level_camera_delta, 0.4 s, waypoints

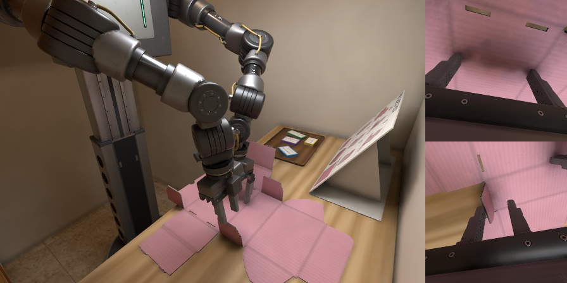R 26 410 432, 16 99 -1, 66 -10 75, 38. L 43 471 590, -11 99 -13, 75 0 -66, 110. Base. Camera 488, -1 45 90, 100 3 0

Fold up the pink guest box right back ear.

R522522522516500486485 L500513501500500501501 B500500501
